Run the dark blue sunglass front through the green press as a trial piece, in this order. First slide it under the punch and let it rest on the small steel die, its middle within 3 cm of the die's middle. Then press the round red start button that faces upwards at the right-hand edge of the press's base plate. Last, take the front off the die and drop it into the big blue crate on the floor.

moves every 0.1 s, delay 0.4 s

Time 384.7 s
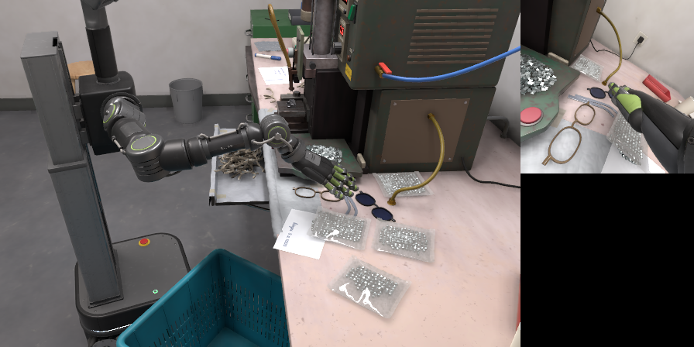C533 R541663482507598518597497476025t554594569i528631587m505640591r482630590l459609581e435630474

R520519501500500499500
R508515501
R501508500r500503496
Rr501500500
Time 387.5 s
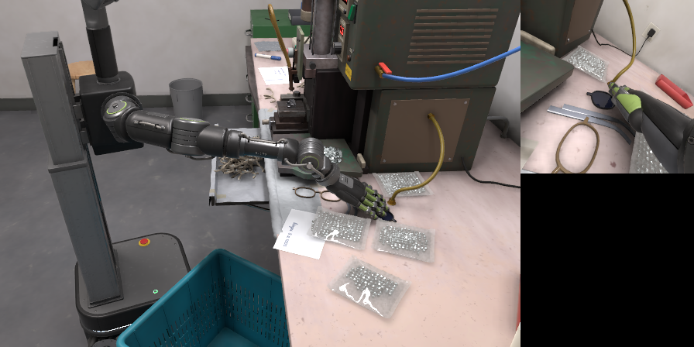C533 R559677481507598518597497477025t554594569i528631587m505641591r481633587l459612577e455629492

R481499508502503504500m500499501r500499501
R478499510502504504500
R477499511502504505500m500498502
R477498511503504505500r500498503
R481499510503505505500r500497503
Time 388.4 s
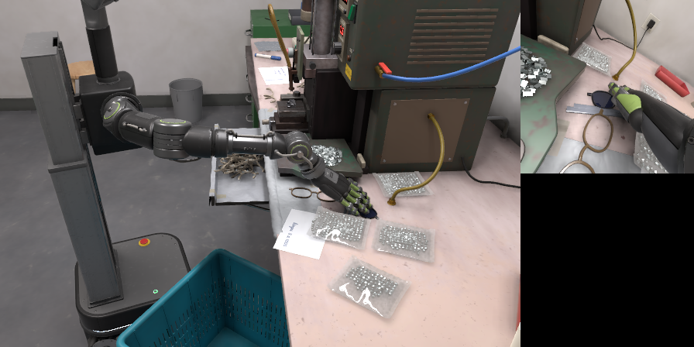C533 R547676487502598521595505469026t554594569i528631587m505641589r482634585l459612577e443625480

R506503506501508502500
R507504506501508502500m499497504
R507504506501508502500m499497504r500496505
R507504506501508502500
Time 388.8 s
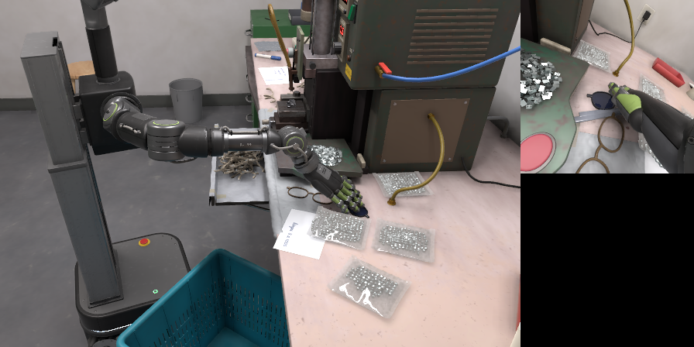C533 R546675490502598522591507460026t554594569i528631587m505642590r482634585l459612577e443624480

R507504506501508502500
R507504506501509502500m499498502
R508504506502508502500m500498502r501496504
R508505506502508502500
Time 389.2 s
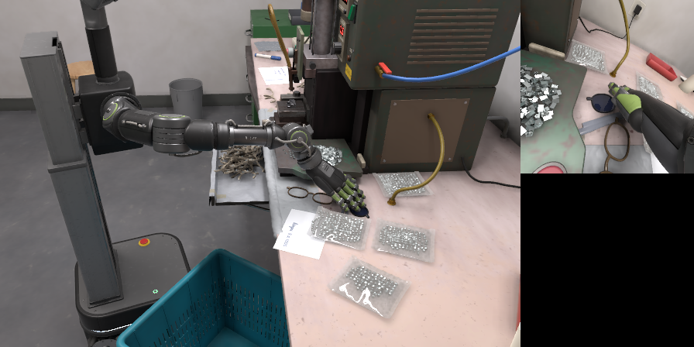C533 R549675492505598522586507449025t554594569i528631587m505641591r481633586l459612577e447621484

R508504505502508502500
R507505506501508502500r502497504
R506505507500507501500
R505505507500507501500m500499501
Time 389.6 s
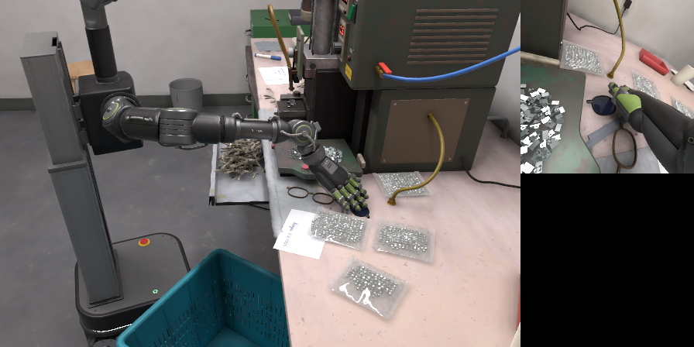C533 R552675494508598521579507439025t554594569i528631587m504640592r481632587l459612577e451619489

R505505507500507501500r502497503
R504504508499507500500r501498503
R504504508499507500500
R504504508499507500500r501497503
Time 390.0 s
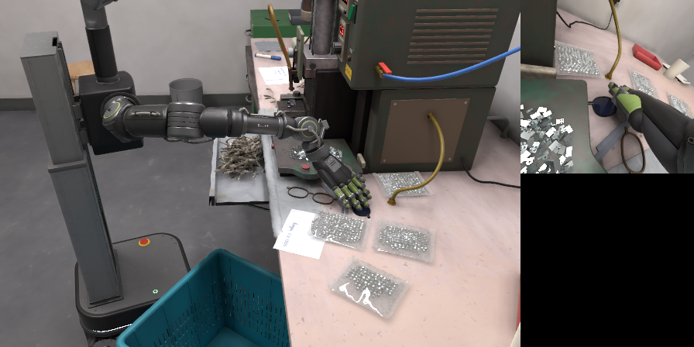C533 R555675496511598518571505430025t554594569i528631587m504640592r481633587l459612577e454619495

R504503508499508500500
R504503508499508500500
R505503507500508500500m500499502r500497503
R504504506499507499500
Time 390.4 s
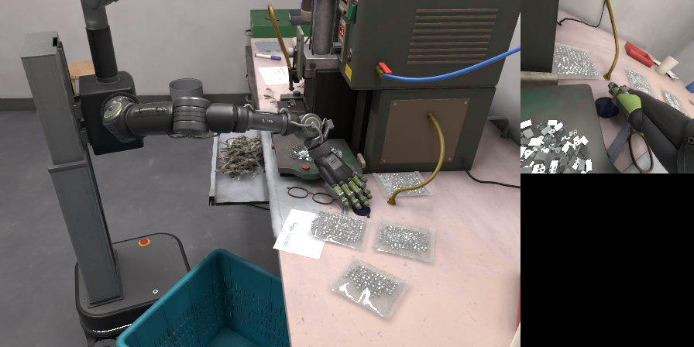C533 R557676498513598514563502422025t554594569i528631587m505640591r482633587l459612577e457618500

R504503507499507499500
R504503507499507499500
R505503507499507499500r499497503
R504503506499507499500
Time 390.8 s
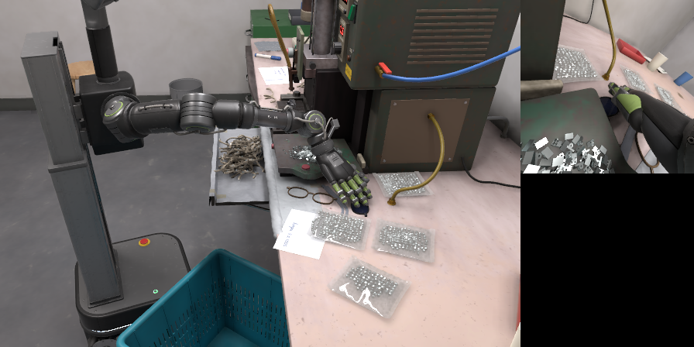C533 R559677500516598508553498415026t554594569i528631587m505641591r482633587l459612577e460619507

R503503506500506500500
R502502505500504500500m500499501r499497504
R500502503
Rr499497503
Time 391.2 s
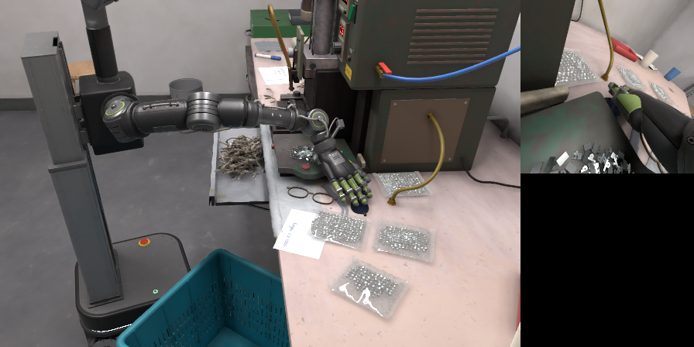C533 R561677501518598504544495411025t554594569i528631587m505641591r482632587l459612577e463623513

Rm500499500r499498502
Rm500500499r499498502
R499496502m500500499
R499489501502499500500m500500499
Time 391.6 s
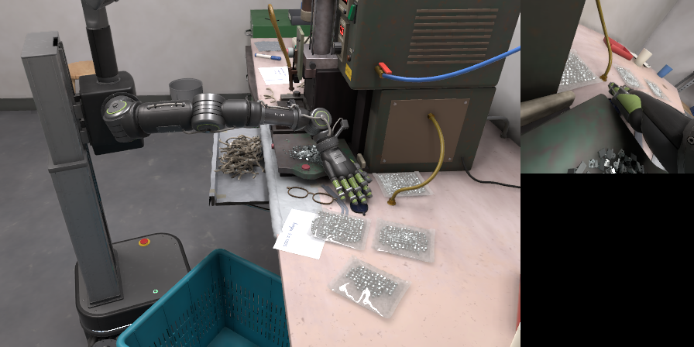C533 R562678502519598501540493409025t554594569i528631587m505640592r482632588l459612577e464624516

R499480496503495500500m500501498
R499473489503491499500r500501498
R499476482503487498500r501502498
R499485477503485498500
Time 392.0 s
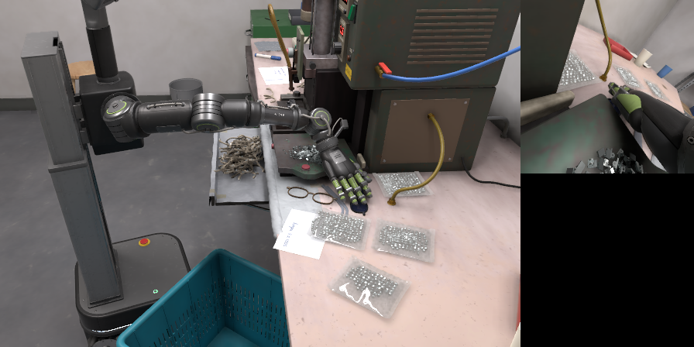C533 R562676502519598502540494409024t554594569i528631587m505638594r481631590l459612577e464623516

R499492475504483498500r500501499
R500493476504483498500
R500492477504484498500
R499493480503485498500
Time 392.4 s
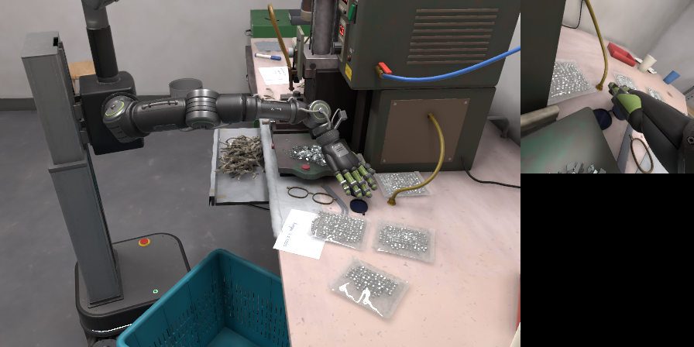C533 R562668497520598508553496415024t554594569i528631587m505638595r481632588l459612577e459618506

R499494484502489498500
R499496489501493499500
R499497495
R499498499500499499500
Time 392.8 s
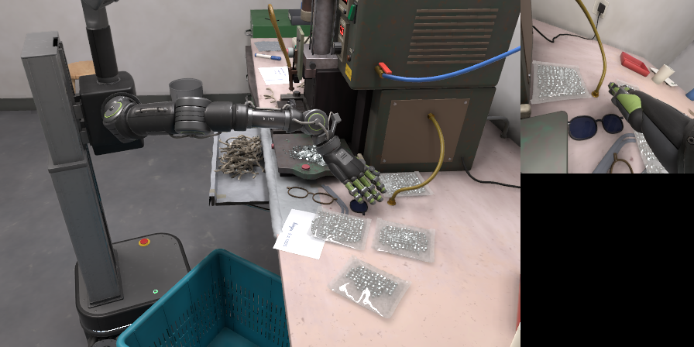C533 R562665487519596518571499430024t554594569i528631587m505638594r481632588l459612577e455619496

hold
R499499501500500500500
hold
hold
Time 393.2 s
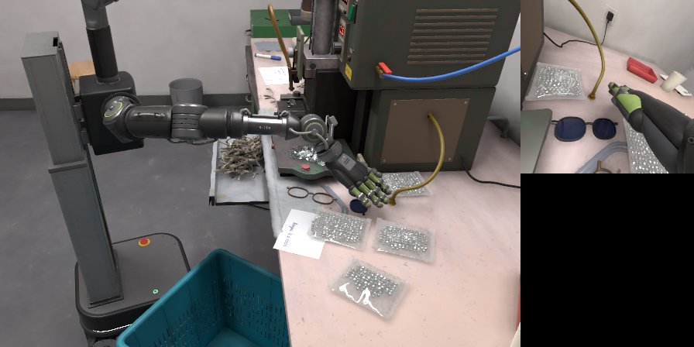C533 R562664483518596521578500437024t554594569i528631587m505638594r481632588l459612577e455620495

hold
hold
Rt502499500i500499501m500501498
Rt514487509i496493508m499485511r500495505l500500501
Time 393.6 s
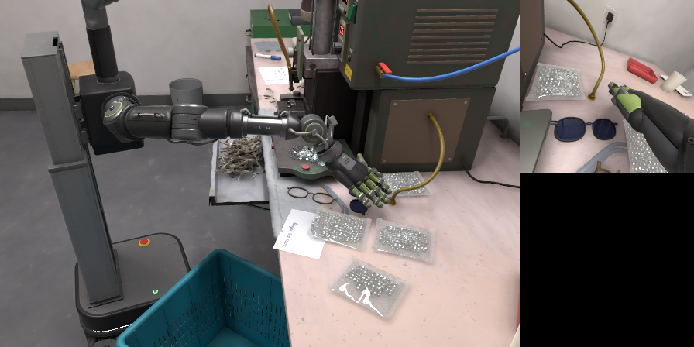C533 R562664483518596522578499437024t554594569i528631587m505638594r481632588l459612577e455621495

Rt517464524i492486513m499447516r502466518l501488510
Rt502440538i491474519m500419493r505429508l508452514
Rt468425539i493480514m502431469r506424478l514435493
Rt448436524i496482509m506463461r504448462l512446472
Rt456458509l512476468
Rt478478499i499495502
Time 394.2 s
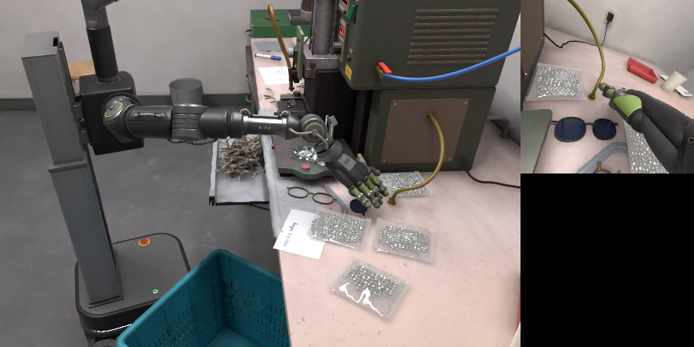C533 R562664483518596522578499437022t570565590i521618599m501587610r483598605l461597589e455621495

Rt489490498m500499497r500499495
R498499501500501499500r500499496l501500498
R498500503499503499500
R498501504498504498500l500500499
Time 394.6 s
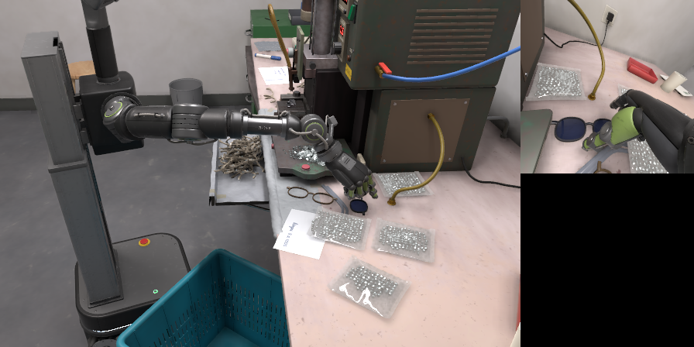C533 R562664483518596522578499437055t522502615i518598610m507551572r487547568l474544561e455621495

R498502506498506497500
R497502507498507496500
R497502507498507495500e495496495
R497504507497507495500e497498496
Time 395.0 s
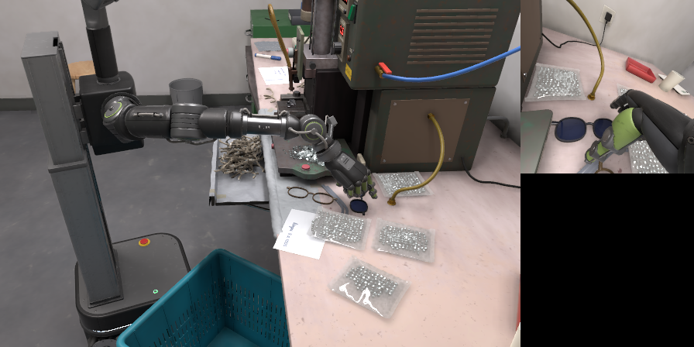C533 R562665484521596519575497434061t516498614i517600609m507550571r487546564l474544558e454619494

R498507505498506496500
R499508505499504497500
R500509503
R502507501499501500500
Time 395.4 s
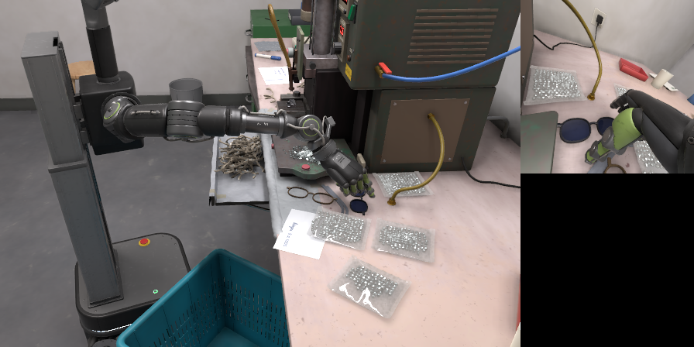C533 R562666486528595514568490427061t516498614i517600609m507550571r487546564l474544558e452617492

R506503501499502499500
R508500502499503498500
R508499502499503498500
R508499501499502498500t500501500
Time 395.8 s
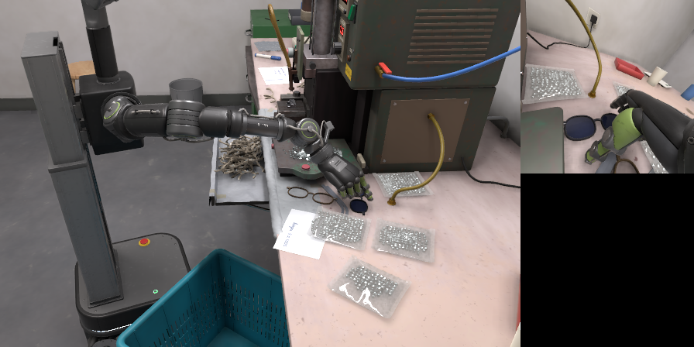C533 R562670487531594512565488425061t516498614i517600609m507550571r487546564l474544558e453618493

R509500501499502498500
R508500501499503497500
R508500501499503497500
R508500501499503497500t501503500
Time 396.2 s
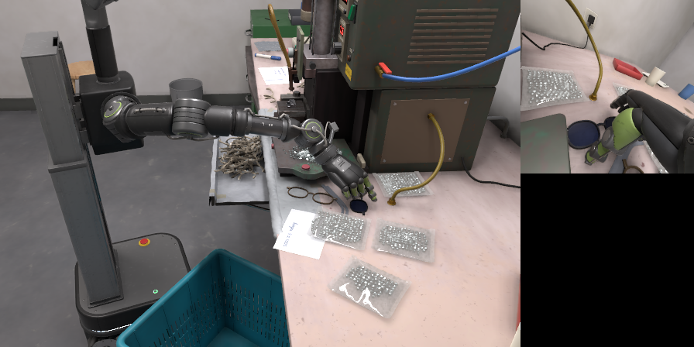C533 R566670487534594509562485423061t516497613i517600609m507550571r487546564l474544558e456619498

R507500502499502497500
R505501502499502497500t501504500
R503501501
hold
